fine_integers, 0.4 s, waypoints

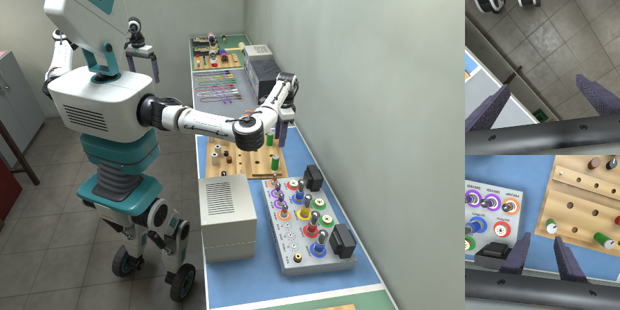R 311 -584 208, 0 0 -100, 86 52 0, 45. L 480 177 283, 0 0 -100, 0 100 0, 128. Base. Camera -626 -763 916, 71 29 -64, 38 -93 -1
31114,-58354,20829,-15417,-27372,49,4549,47954,17664,28265,-11,31404,16,12800,0,0,0

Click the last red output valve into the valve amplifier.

42557,-48573,19977,-14369,-28019,-20,4549,47939,17678,28267,-11,31407,0,12800,0,0,1
